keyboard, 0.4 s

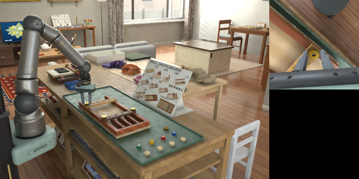R -292 615 1480, 0 100 -1, -99 0 17, 33. Base. Camera 693, 0 34 94, 100 0 0

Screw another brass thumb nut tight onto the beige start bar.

> d1 r2 q45
